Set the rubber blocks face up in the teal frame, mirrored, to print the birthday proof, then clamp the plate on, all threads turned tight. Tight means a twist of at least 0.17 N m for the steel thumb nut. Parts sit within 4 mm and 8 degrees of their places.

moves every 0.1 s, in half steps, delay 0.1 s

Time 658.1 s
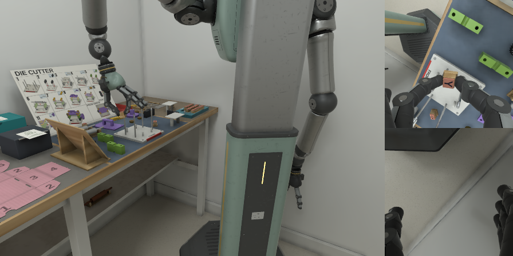C520 R638692521506600502479499598126t500425645i523574647m500574647r477574647e631553481 L434561473528596496405528510013t500516645i523409638m500486647r477412639e437443425

L499458576497504498500e463508537
L508474587i500503501r500501501e453520547
L516488591498504499500e448530554
L523498591499506502500
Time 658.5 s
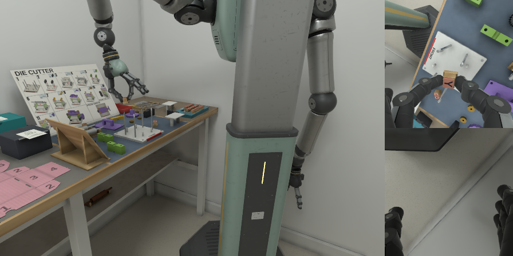C520 R637692521506600502479499598126t500425645i523574647m500574647r477574647e631553481 L434553490529596493405529512013t500516645i523412640m500486647r477413640e431444433

L528506590499506502500
L534512586499504502500
L536514583500504500500
L539518583500506500500
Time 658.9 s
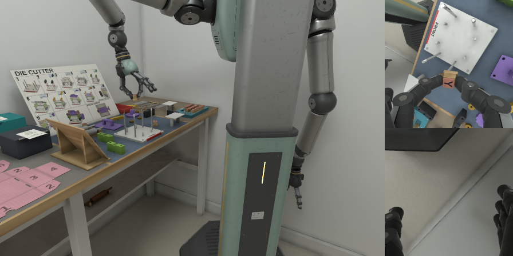C520 R637692521506600502479499598126t500425645i523574647m500574647r477574647e631553481 L439554507528596491405529515012t500516645i523414640m500486647r477413641e420452448

L542520585500506503500
L547522589500506503500
L551524589502506501500
L556526590503508502500
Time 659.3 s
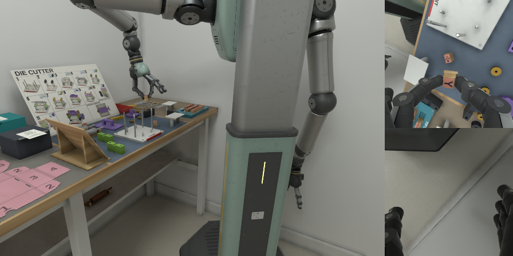C520 R637692521506600502479499598126t500425645i523574647m500574647r477574647e631553481 L450559528527596489406528519012t500516645i523413640m500486647r477413641e412463468

L556526590503508502500
L558526587504508501500
L559526582504508501500
L562526582504510501500e520540601
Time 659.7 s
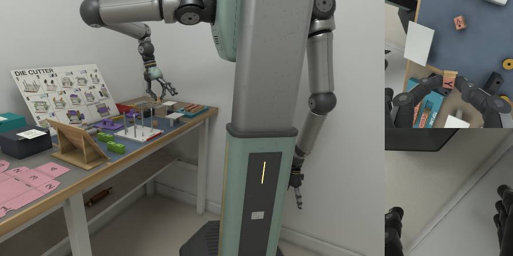C520 R637693521506600502479499598126t500425645i523574647m500574647r477574647e631553481 L462566548525596489407527526012t500516645i523413640m500486647r477413641e411476490

L564526579506510502500e526522603
L567526578506512502500e532506605
L568528577504516501500e540496608
L568530577503518500500e550500608
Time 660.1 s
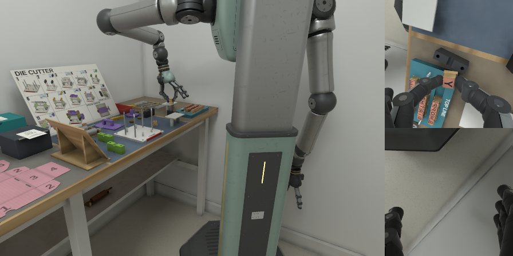C520 R637693521506600502479499598126t500425645i523574647m500574647r477574647e631553481 L474571563524597490409526533012t500516645i523413640m500486647r477413641e417482513

L569532572502518501500e557512598
L561536559502516501500
L545536543503512500500
L526526522503506500500
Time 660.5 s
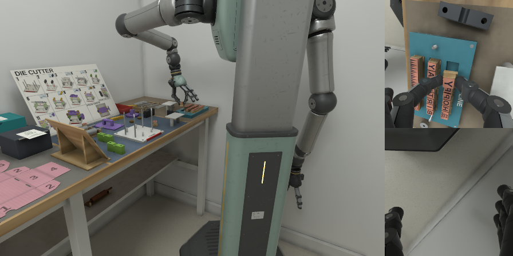C520 R638693521506600502479499598126t500425645i523574647m500574647r477574647e631553481 L489579580521597488415525546012t500516645i523413640m500486647r477413641e429484534

L510512507
hold
L500500497
hold
